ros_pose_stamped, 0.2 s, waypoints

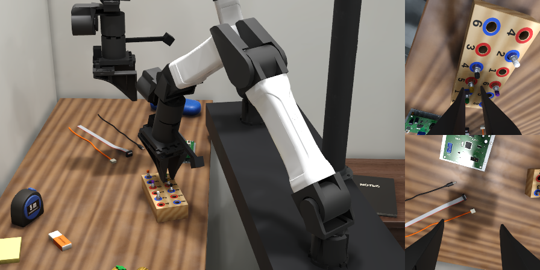R 359 -319 188, 1 1 -100, 1 100 1, 75. L 299 -108 59, 16 -30 -94, 88 47 0, 21. Camera 421 1232 784, -13 -90 -42, -99 15 0
right_pose: {position: {x: 0.3592, y: -0.3188, z: 0.1879}, orientation: {x: 0.007, y: 1.000, z: 0.004, w: 0.007}}
right_gripper: {position: 0.0750}
left_pose: {position: {x: 0.2989, y: -0.1080, z: 0.0585}, orientation: {x: 0.507, y: 0.845, z: -0.088, w: 0.147}}
left_gripper: {position: 0.0215}

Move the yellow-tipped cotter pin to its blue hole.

right_pose: {position: {x: 0.3591, y: -0.3188, z: 0.1879}, orientation: {x: 0.007, y: 1.000, z: 0.004, w: 0.007}}
left_pose: {position: {x: 0.2989, y: -0.1081, z: 0.0586}, orientation: {x: 0.507, y: 0.844, z: -0.088, w: 0.147}}
left_gripper: {position: 0.0058}
